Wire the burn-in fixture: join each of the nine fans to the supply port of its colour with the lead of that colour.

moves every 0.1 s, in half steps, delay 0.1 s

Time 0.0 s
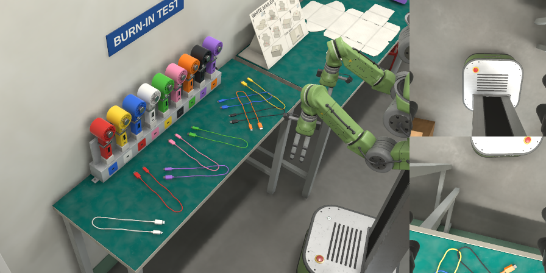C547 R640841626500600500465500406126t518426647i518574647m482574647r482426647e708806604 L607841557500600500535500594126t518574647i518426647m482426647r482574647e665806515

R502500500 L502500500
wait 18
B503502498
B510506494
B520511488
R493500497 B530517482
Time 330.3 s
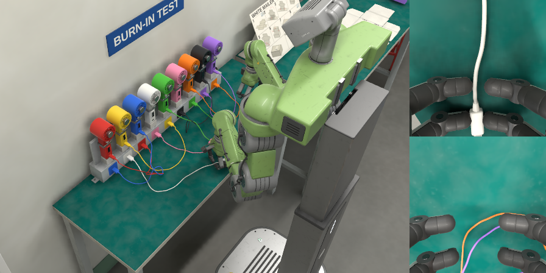C547 R564860647500600500439500421038t518473631i518527630m482527630r482473631e601821584 L529888570495600498453500588009t518512630i518488630m482487630r482513630e549831497

Lt500496500i500505500
Li500505500
Lt500496500i500506500m500499501
Lt500500499i500502499m500500501
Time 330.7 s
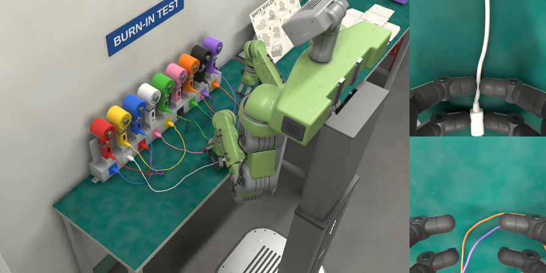C547 R564860647500600500439500421038t518473631i518527630m482527630r482473631e601821584 L529888570495600498453500588000t518508632i518492632m482486630r482514630e549831497

Lt500497497i500506496m500504499r500496499
Lt500494496i500510494m500508497r500492497
Lt500493495i500511493m500510495r500490495
Lm500509496r500491496
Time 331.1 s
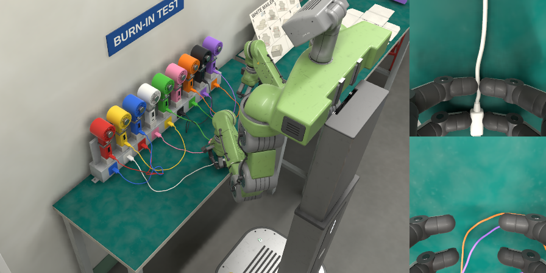C547 R564860647500600500439500421038t518473631i518527630m482527630r482473631e601821584 L529888570495600498453500588000t518508631i518493631m482488630r482512629e549831497

L500504498m500508496r500492496
hold
hold
L500496498t500492495i500514492m500511495r500489495
L500486498t500485490i500523483m500521487r500479487
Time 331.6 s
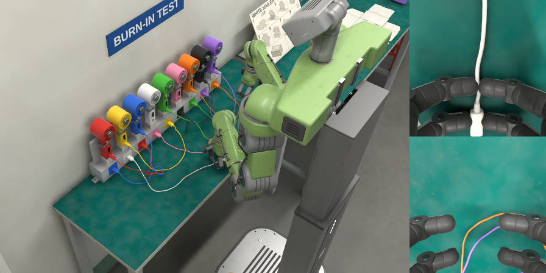C547 R564860647500600500439500421038t518473631i518527630m482527630r482473631e601821584 L529888570495600498453500588000t518507630i518493631m482488629r482512629e549831497

L500464498500498500500t500479482i500531471m500530476r500470476
L496444499500492500500t501480483i500530471m500530475r500470475
L484430503504468497500t501481484i500530472m500530476
L471428506505442493500
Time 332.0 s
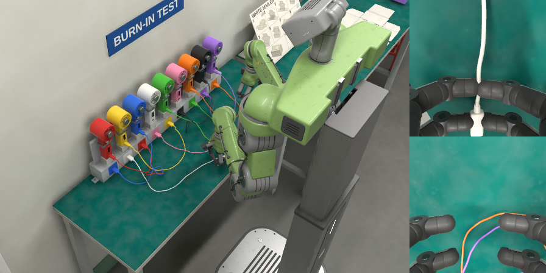C547 R564860647500600500439500421038t518473631i518527630m482527630r482473631e601821584 L528882570495600498451500587000t518505628i518495629m482489628r482512629e549830497

L457438508507428493500t499481485i500529473
L449454512507424495500
L443470513507422495500
L443478513509422496500m500529478
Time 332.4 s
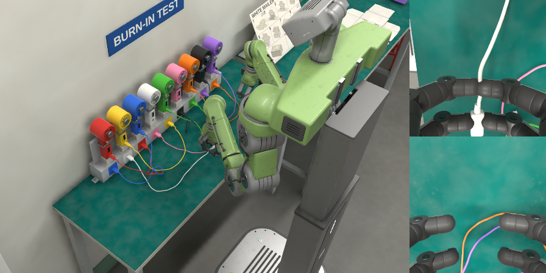C547 R564860647500600500439500421038t518473631i518527630m482527630r482473631e601821584 L519868573501600503412499548000t518505628i518495629m482489628r482512629e545828503

L443484513510422498500t501481485
L445486513510422500500
L443486513511424502500
L443486513511424502500
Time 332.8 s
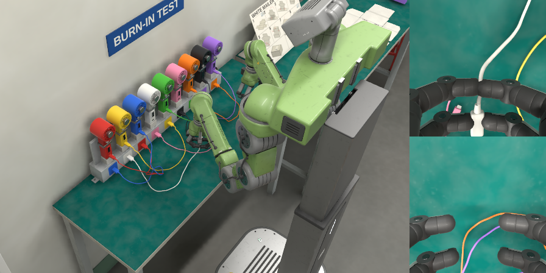C547 R564860647500600500439500421038t518473631i518527630m482527630r482473631e601821584 L508865576500600509400500499000t518505628i518495629m482489628r482512629e542828506

L440488518509422504500
L439490520509422506500
L434492527507424507500
L429496532507430507500
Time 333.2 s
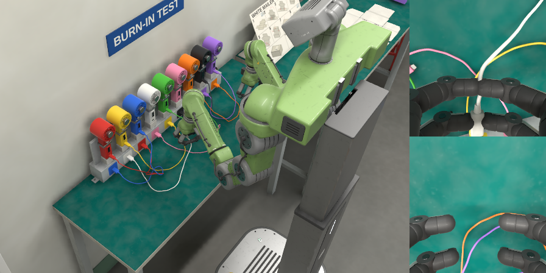C547 R564860647500600500439500421038t518473631i518527630m482527630r482473631e601821584 L493863581489599513420499440000t519505628i518495629m482489628r482512629e536828512

L425502541505456505500
L429506542503482504500
L445504533
L469502520
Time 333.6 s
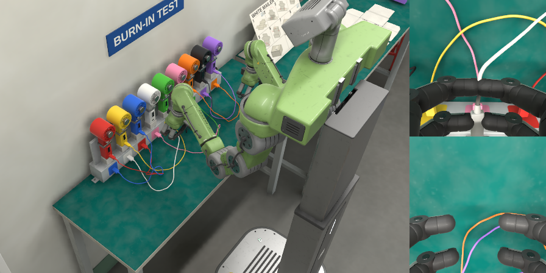C547 R564860647500600500439500421038t518473631i518527630m482527630r482473631e601821584 L479863589483598512439499421000t519505628i518495629m482489628r482512629e530824520

L487498509
hold
hold
hold
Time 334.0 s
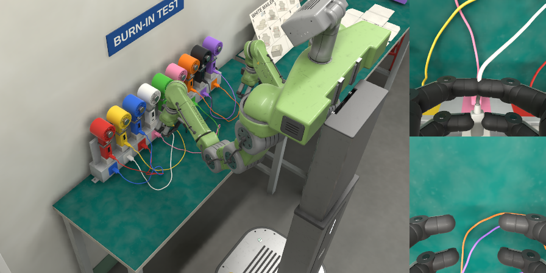C547 R564860647500600500439500421038t518473631i518527630m482527630r482473631e601821584 L475864592483598512439499421000t519505628i518495629m482489628r482512629e527822523

L502500498
hold
L501500496
L501500496
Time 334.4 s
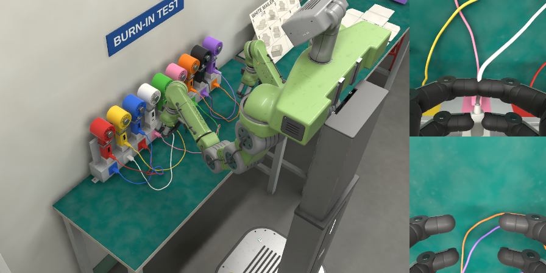C547 R564860647500600500439500421038t518473631i518527630m482527630r482473631e601821584 L475864592483598512439499421000t519505628i518495629m482489628r482512629e527822522

hold
hold
L485502509497498507500
L471502520494498511500
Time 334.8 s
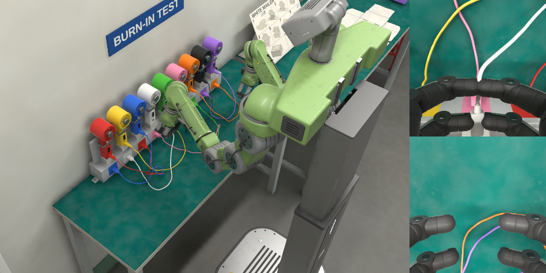C547 R564860647500600500439500421038t518473631i518527630m482527630r482473631e601821584 L475864592482598512439499421000t519504628i518495629m482489628r482512629e528822522

L468500525496498509500
L472500522
L480500514
L487496507
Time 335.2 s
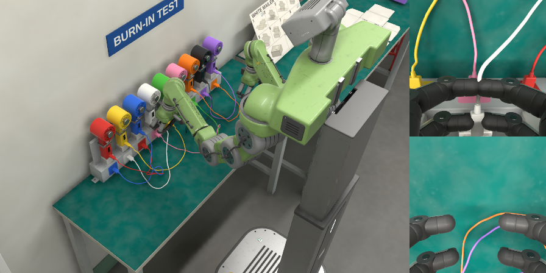C547 R564860647500600500439500421038t518473631i518527630m482527630r482473631e601821584 L468865598477597509440493420000t519504628i518495629m482489628r482512629e524818529

L490496502
L494498501
L498496500
L498492500
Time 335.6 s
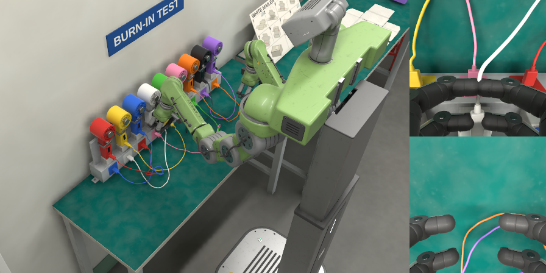C547 R564860647500600500439500421038t518473631i518527630m482527630r482473631e601821584 L466864598477597509440493420000t519504628i518495629m482490628r482512629e523817529

L498488500
L496486501
L494486503m500529477
L493488503
